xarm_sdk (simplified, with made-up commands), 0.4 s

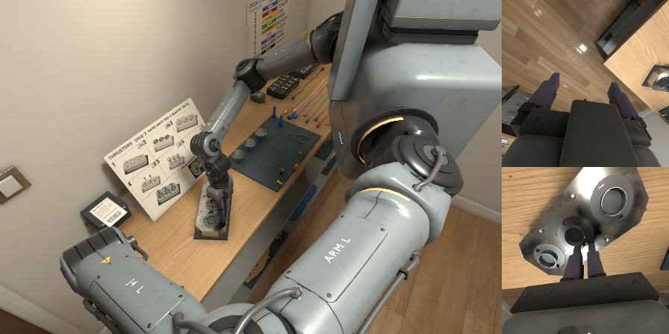R 397 -82 64, 0 0 -100, -47 -88 0, 13. L 481 374 269, 0 0 -100, 0 -100 0, 94. Base. Camera 249 529 951, 5 -67 -74, -100 -7 0
right.set_servo_cartesian([397.1, -81.6, 64.0, 179.8, 0.2, -28.1])
right.set_gripper_position(121)
left.set_servo_cartesian([480.7, 374.1, 269.4, -180.0, 0.0, 0.0])
left.set_gripper_position(850)
base.move(0.0, 0.0, 0.0)

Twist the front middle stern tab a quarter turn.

right.set_servo_cartesian([396.3, -82.0, 61.8, 179.8, 0.2, -28.1])
right.set_gripper_position(3)
left.set_servo_cartesian([480.4, 373.9, 269.3, -180.0, 0.0, 0.0])
base.move(0.1, 0.2, 0.0)
